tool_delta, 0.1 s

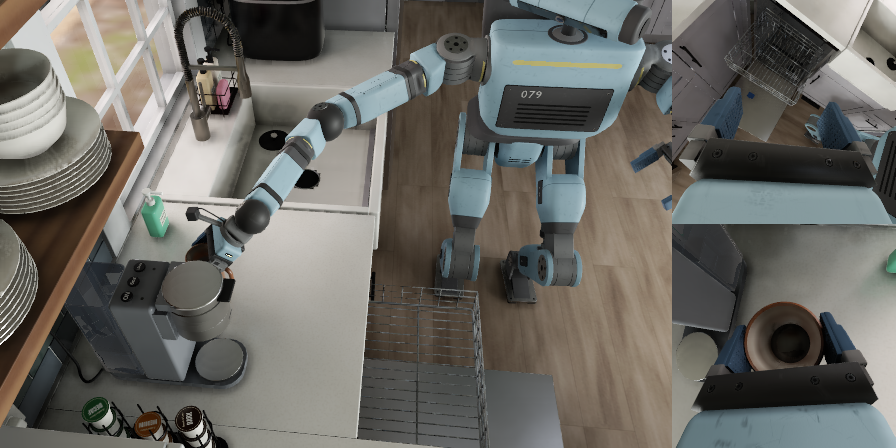R -329 1015 822, -74 65 -16, -22 0 98, 79. L 625 807 838, -79 59 -17, -28 -10 95, 94. Camera 2049, -2 74 68, 100 2 0

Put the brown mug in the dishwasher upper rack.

R498496489500500500490 L500500500
